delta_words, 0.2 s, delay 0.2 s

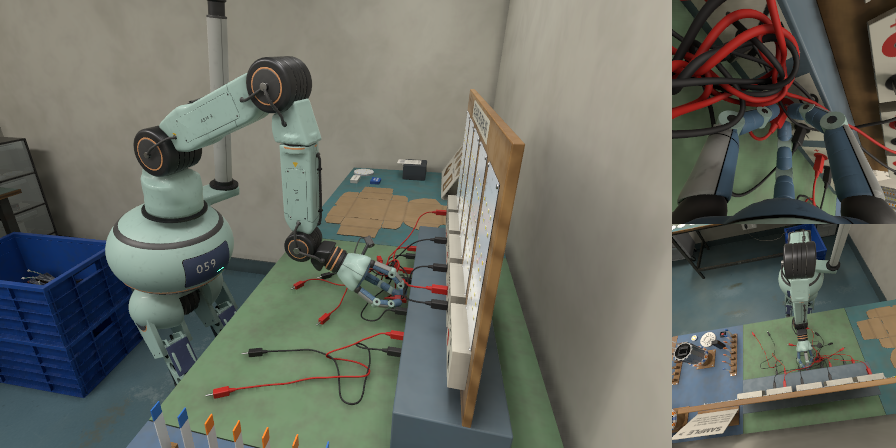R 139 505 739, 87 44 -23, -1 -44 -90, 14, tips 0 -15 147, 12 6 147, -14 9 148. Base. Camera 556, 0 40 92, 100 1 0

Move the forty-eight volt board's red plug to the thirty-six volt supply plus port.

R right 1 open 5t500527484i471483476m531481476 B500500500
